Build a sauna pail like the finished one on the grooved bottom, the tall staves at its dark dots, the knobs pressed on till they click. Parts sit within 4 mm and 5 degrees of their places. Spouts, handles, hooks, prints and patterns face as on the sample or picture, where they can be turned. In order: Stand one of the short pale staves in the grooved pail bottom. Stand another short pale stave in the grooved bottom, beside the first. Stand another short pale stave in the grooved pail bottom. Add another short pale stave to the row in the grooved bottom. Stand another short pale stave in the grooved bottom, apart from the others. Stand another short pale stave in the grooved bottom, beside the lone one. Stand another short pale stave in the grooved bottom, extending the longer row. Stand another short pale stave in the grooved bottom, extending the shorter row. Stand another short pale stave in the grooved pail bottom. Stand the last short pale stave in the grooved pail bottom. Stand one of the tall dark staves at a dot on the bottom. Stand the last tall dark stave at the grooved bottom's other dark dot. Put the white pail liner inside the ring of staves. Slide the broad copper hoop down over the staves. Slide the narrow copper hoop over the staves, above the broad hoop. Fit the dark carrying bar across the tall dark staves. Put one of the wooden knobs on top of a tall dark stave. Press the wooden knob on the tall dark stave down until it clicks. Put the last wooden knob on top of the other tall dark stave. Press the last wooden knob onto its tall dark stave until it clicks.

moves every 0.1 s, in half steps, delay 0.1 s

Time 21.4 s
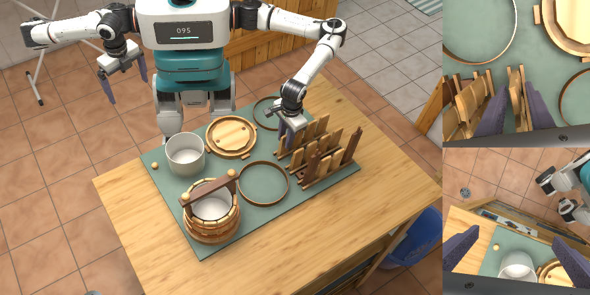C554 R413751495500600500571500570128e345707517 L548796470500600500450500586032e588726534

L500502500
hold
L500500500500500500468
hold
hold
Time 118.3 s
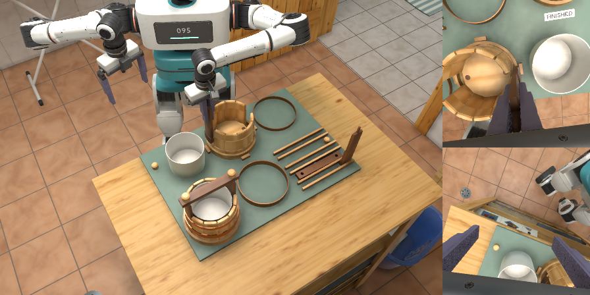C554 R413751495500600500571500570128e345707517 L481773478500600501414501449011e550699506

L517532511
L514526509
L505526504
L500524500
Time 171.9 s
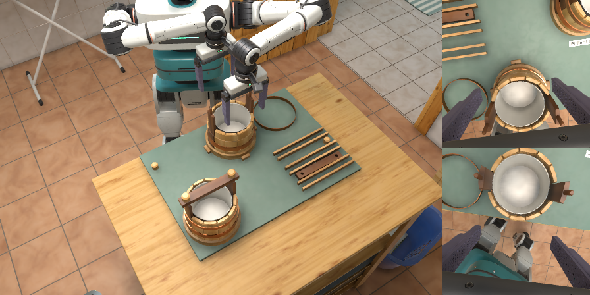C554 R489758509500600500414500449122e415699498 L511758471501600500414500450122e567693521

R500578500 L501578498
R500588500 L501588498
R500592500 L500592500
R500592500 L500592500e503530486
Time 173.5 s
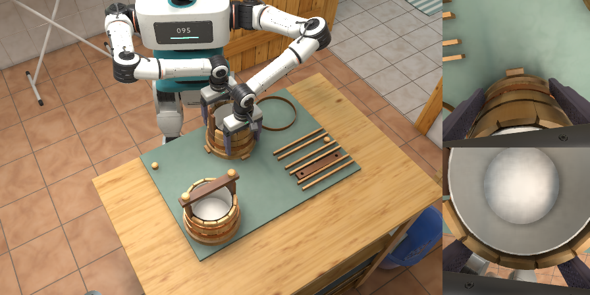C554 R490804508499600501414500449113e418721492 L511803472501600499414500449113e568709513

R513500475 L482504526511500506500
R513502475 L482506526
R513504475493500495500 L484508526509500505500
R513508475 L484512526
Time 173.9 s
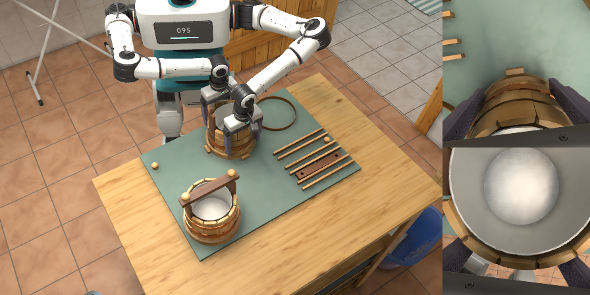C554 R490804508500600499414500449113e418721493 L510803473500600500414500449113e568710513

R513510475 L484514526
R513514475 L484518526
R513514475 L484520526
R513514475 L484518526
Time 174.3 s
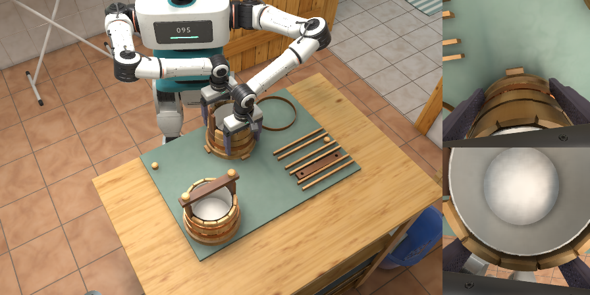C554 R490804508500600499414499450114e419721493 L510804473500600500414500450114e568710513

hold
hold
hold
R508506484499500497500 L489514517505500504500
R503502492503500499500 L495508509501500503500
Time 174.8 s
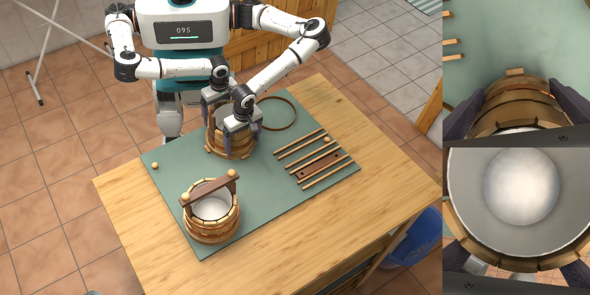C554 R490805507500600499414499450114e419721493 L510804473500600500414500450114e568710513

R501498498 L497506503502498501500
R497496501499500497508 L501504498502498501508
R495494507e496488501 L502500494
R494492511 L506494489
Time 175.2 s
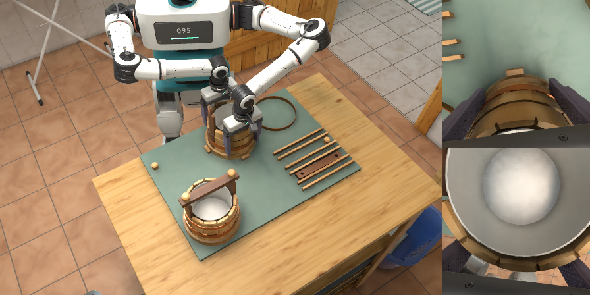C554 R490804508500600500413500450112e418722492 L510804472501600500414501450112e568710512

R495486507 L505486493
R499476502 L501474496
R500454500 L500452500
R500430500 L500430500
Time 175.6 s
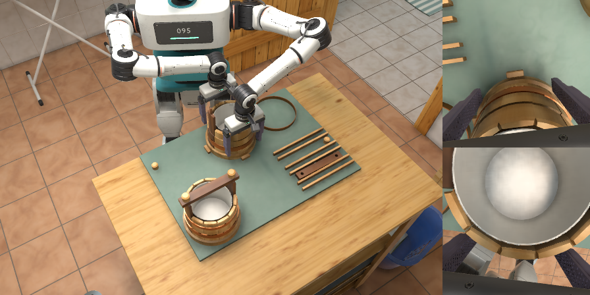C554 R489801509500600500414500450122e417719493 L511801471500600500414500449122e568709513

R499408502 L500408500e501460520
R498394499 L500396500e499454521
R498390499 L500390500e497458520
R500392500 L500392500e493462519
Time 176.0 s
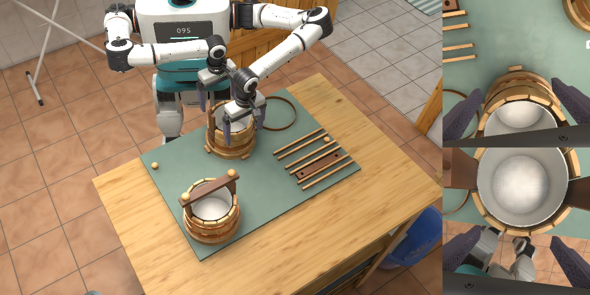C554 R489781509501600500413500450122e415709494 L511781471500600500414500449122e569701518

R502406501 L499404502e490466516
R500422500 L499422502
R500446500 L500446500
R500470500 L501468498
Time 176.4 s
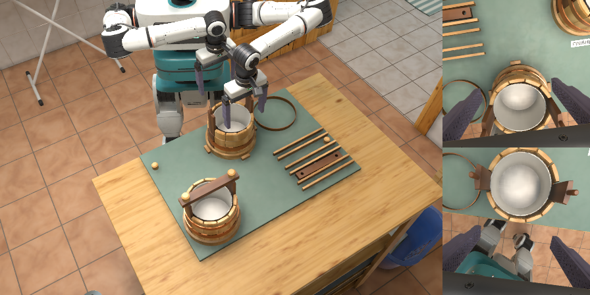C554 R489762509501600500414500450122e415700498 L511762471500600500414500449122e567694521

R500488500
L500498500
hold
hold
hold
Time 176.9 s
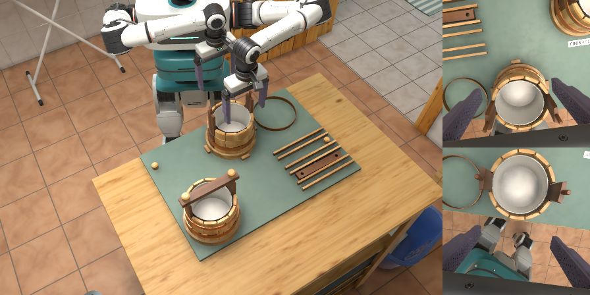C554 R489756509500600500414500450122e415698499 L511755471500600500414500449122e567692522

hold
B500500503
B500500512
B500500525
R502500501 B500500538
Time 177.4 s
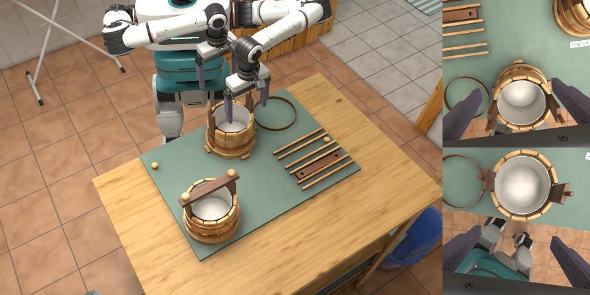C554 R490756510500600500414500448122e416698498 L513755472500600500415500448122e568692523

R504500501500498500500 L504500501 B500500550
B500500559
B500500566
B500500570
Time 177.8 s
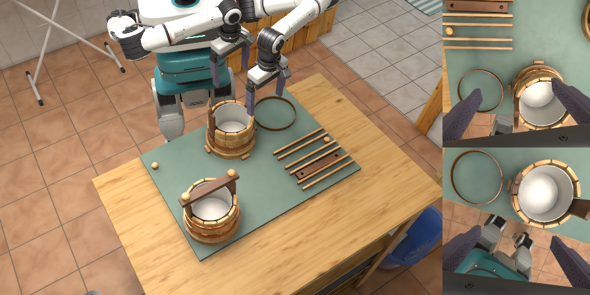C554 R502756516500600500425500434122e429698493 L531756483500600500425500434122e575692540

B500500573
B500500573
B500500570
B500500564
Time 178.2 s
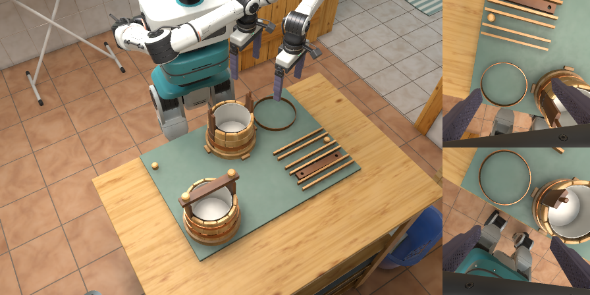C554 R516756528500600500442500419122e450698488 L551756502500600500442500419122e581692567

B500500557
B500500547
B500500536
B500500523
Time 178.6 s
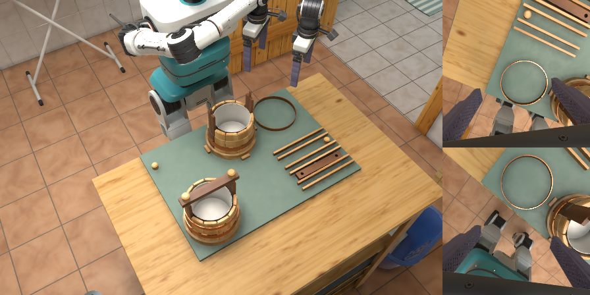C554 R523756537500600500455500411122e466698488 L562756517500600500455500411122e582692589

R499500497 L499500497 B500500511
hold
L499500497
hold
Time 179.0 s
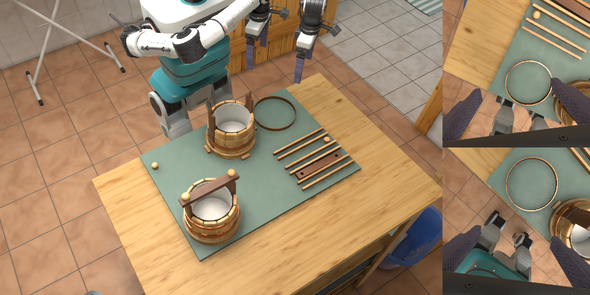C554 R525756539500600500459500409122e470698488 L565755521500600500459500409122e581692594

hold
R503500499500506500490 L497500490500506500490
R504502495500514500500 L493500478500512500500
R509508493500528500500 L488502462500524500500
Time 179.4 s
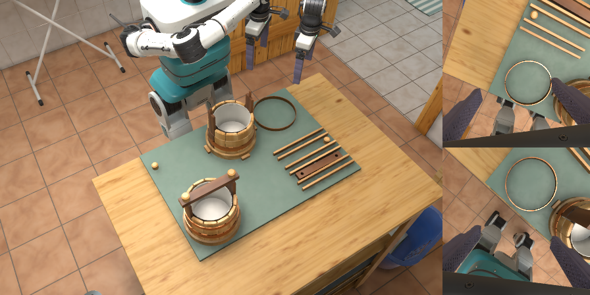C554 R525756539500600500456500410122e470698488 L564755519500600500456500410122e581692593

R512518490500538500500 L485508446500534500500
R510542489500536500500 L484528443500534500500
R510568491500528500500 L486554450498530499500
R506592494500516500500 L493586468498520499500
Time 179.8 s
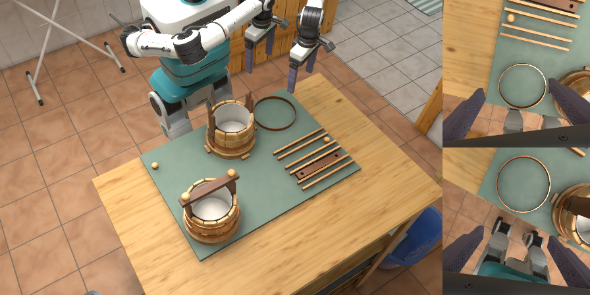C554 R527761537500600500436500423112e471699488 L562758510500600501438501421112e579694582

R503608499500506500500 L497608484500510500500
R502614501 L500620494e512542483
R500612500 L501620498
R500598500e508540494 L500610500
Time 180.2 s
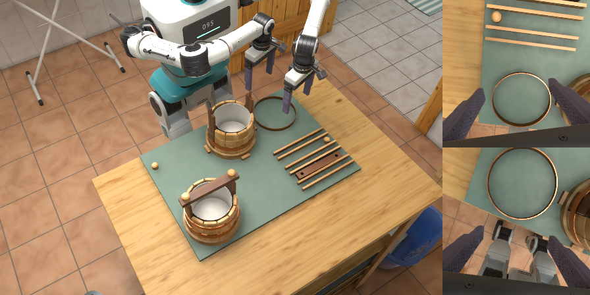C554 R528784537500600500431500428112e474710486 L561781505500600501430501428112e581703576

R499580502 L500594500
R500556500 L500564500
R500534500 L499538502498500499500
R500514500 L499518502
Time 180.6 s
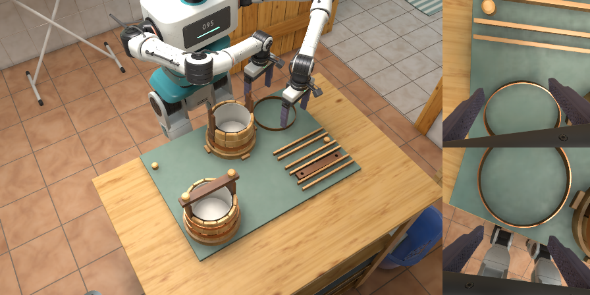C554 R528802537500600500431500428112e476718485 L561802505500600501430501428112e582711573

L500504500
R500500500
hold
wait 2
R503510497 L500510500
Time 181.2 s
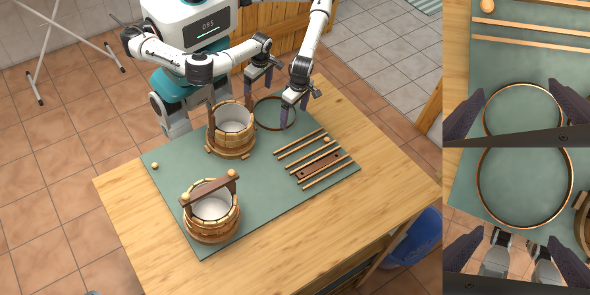C554 R528804537500600500431500428112e476719485 L560804505500600500430500428112e583712573

R504522495 L500522500
R504534495 L499536502
R506540496 L499542502
R505536498 L497536501
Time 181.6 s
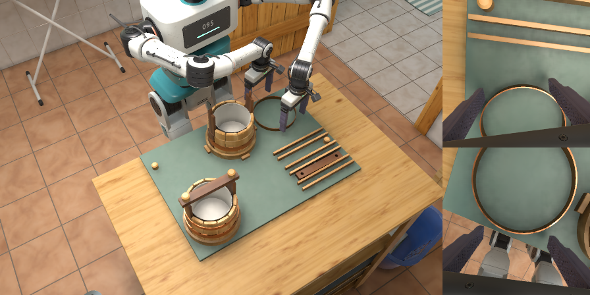C554 R529808536500600500431500428112e477721485 L560808505500600500431500428112e583715572

R503526497 L497526503
R506512494 L494514506
R510504491 L490504509
R510500491 L490500509
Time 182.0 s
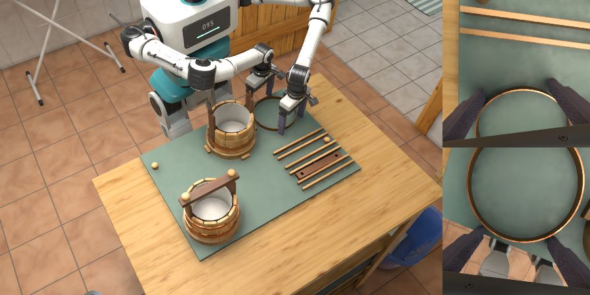C554 R530814535500600500431500428112e477725486 L559814506500600500430500428112e583717571

R508500490 L490500509
R510500491 L490500509
R510498489499502497500 L488498510
R510488489 L488490510
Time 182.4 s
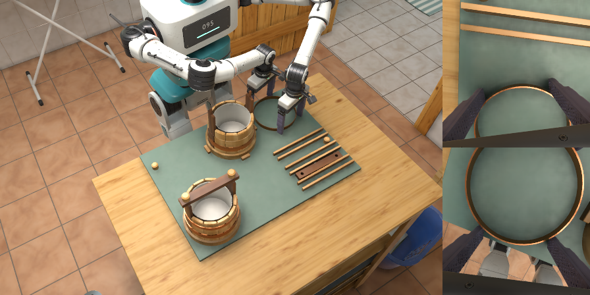C554 R531814534499600501431500428112e478725486 L559814507502600499431500428112e583717572

R510472489 L488476509
R510446489 L488452509e499472510
R510424489 L488430510e497464514
R510406489 L488410509e497458520
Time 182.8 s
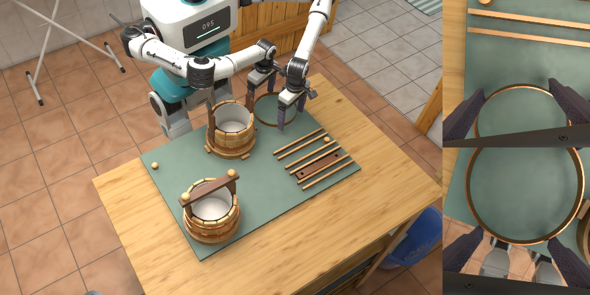C554 R531806534499600501430500428112e477722485 L559806507502600498430500428112e583713573

R510394489 L488398509e494456521
R508388488 L488392509e493456521
R508386488 L488392510e489458517
R508386488 L488392509e488458515
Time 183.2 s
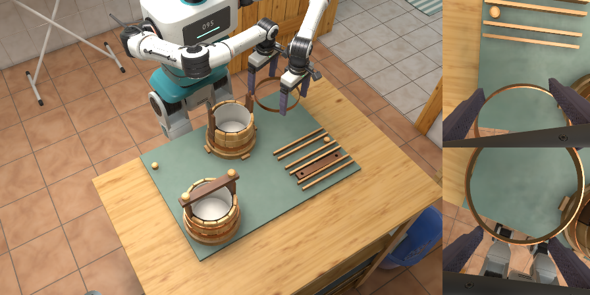C554 R531784534499600501430500428112e474711486 L559783507502600498431501428112e582704577

R510390489 L488394509e485460512
R510400489 L488404509
R508414488 L488418509
R508438488 L488442509
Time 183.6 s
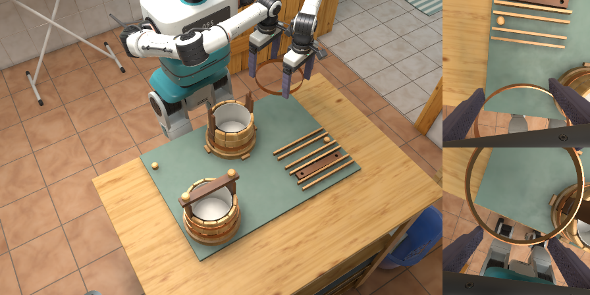C554 R531764534498600501431500428112e472701488 L559763507502600499431501428112e578695580

R508462488 L488464509
R510480489 L488484509
hold
hold
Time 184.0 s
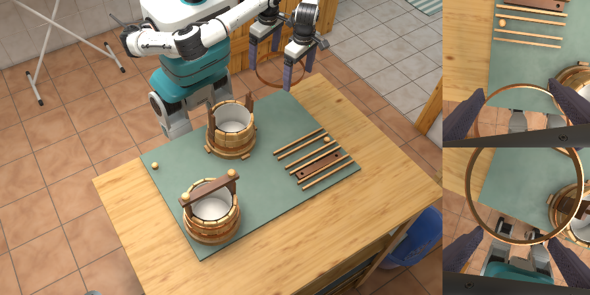C554 R531754534498600501431500428112e471697490 L559754507502600499431501428112e577692580

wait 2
B500500498
B500500496
B500500493
R508498488 B500500492
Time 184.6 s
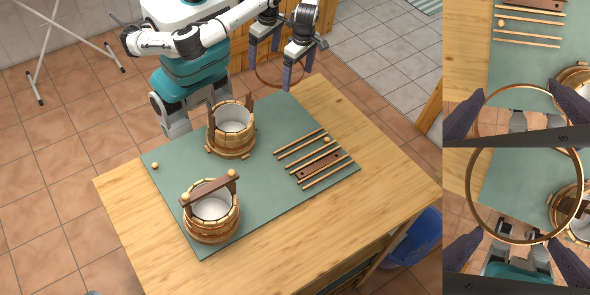C554 R530754534498600501430500429112e471697490 L558754506502600499430501428112e577692580

B500500490
B500500488
B500500487
B500500486
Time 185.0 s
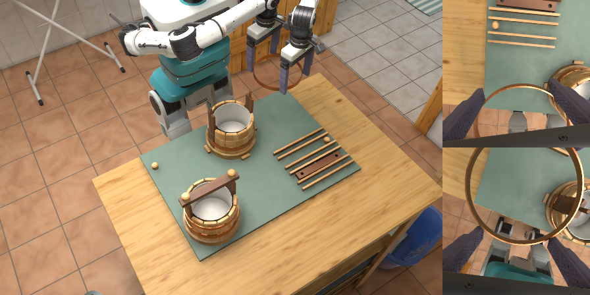C554 R529754531498600501428500431112e468697490 L555754503502600499428501431113e577692576

B500500485
B500500484
B500500484
B500500483
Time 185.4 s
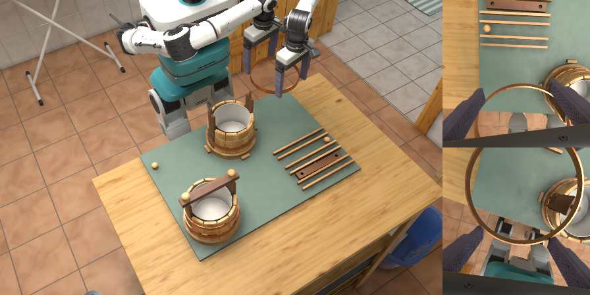C554 R526754528498600502424500434112e464697489 L552754498502600498425501434113e576692571

B500500483
B500500484
B500500485
B500500485
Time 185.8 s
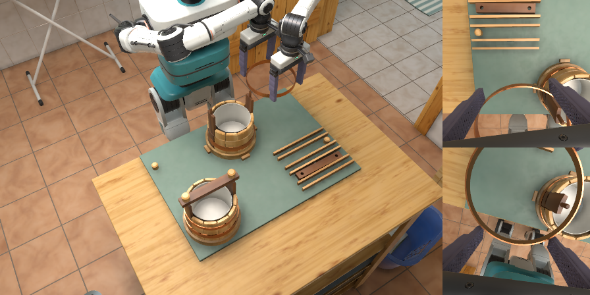C554 R523754525498600502421500438112e459697489 L547754494502600498421501438113e576692564

B500500486
B500500488
B500500489
B500500491
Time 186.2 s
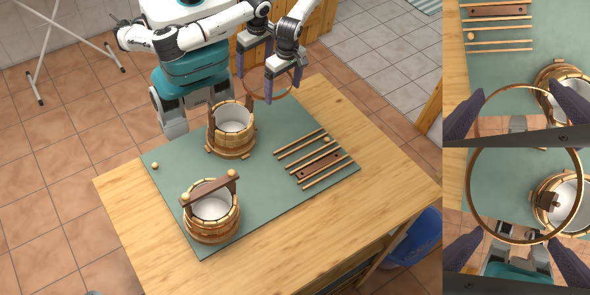C554 R521754522499600502419500441112e455697489 L544754491502600498419501441113e575692559

B500500493
B500500494
hold
hold
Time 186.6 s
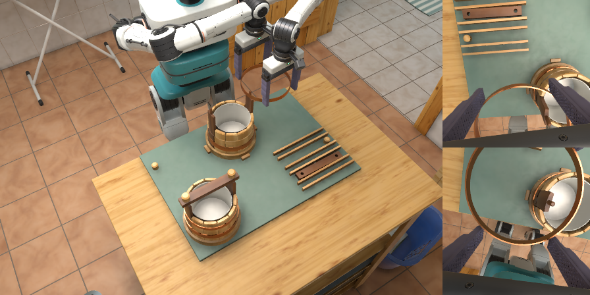C554 R520754521499600502418500443112e453697490 L542754489502600498418501443113e574692557

B500500499
B500500497
B500500496
B500500494
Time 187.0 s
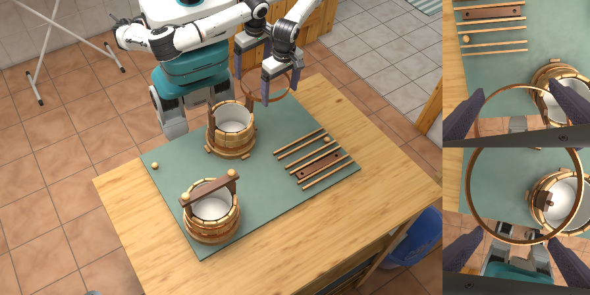C554 R519754520499600502417500444112e452697490 L541754488502600498417501444113e574692556

B500500493
B500500491
B500500490
B500500488
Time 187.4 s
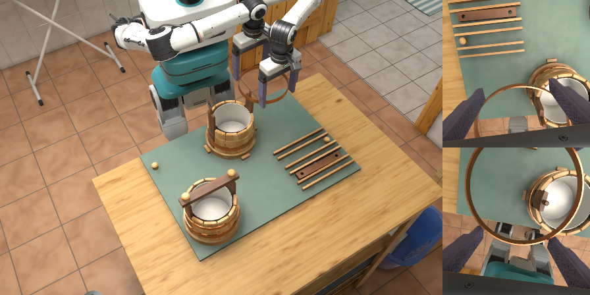C554 R518754519499600502416500446112e450697490 L539754486502600498416501446113e574692553

B500500487
B500500486
B500500486
B500500485
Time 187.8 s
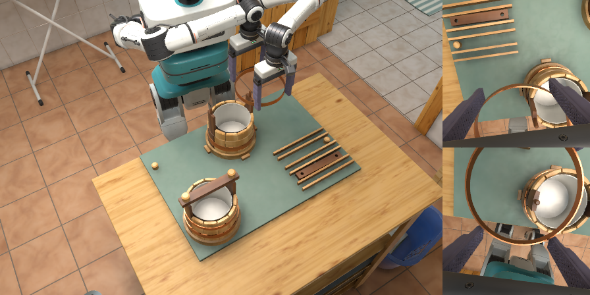C554 R515754516499600502414500450112e447697490 L535754483502600498414501449113e572692549

B500500484
B500500483
B500500483
B500500483
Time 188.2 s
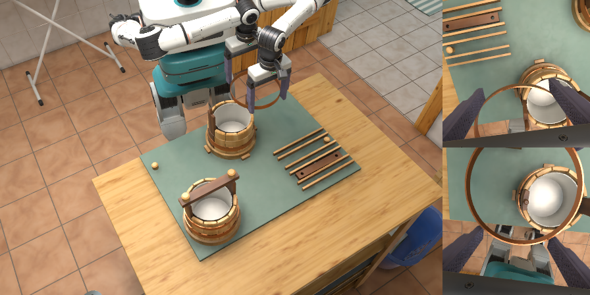C554 R512754514499600502411500454112e442697491 L530754479502600498411501454113e571692543

B500500483
B500500483
B500500484
B500500485
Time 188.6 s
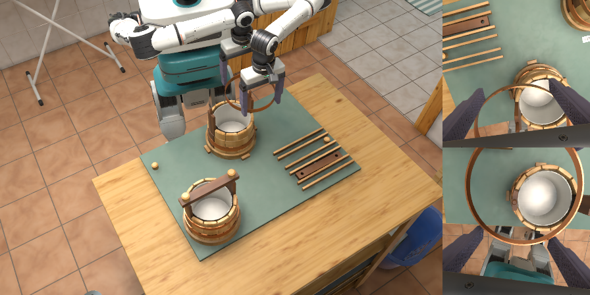C554 R508754511499600502409500459112e437697492 L524754475502600498409501459113e568692537

B500500485
B500500485
B500500486
B500500488
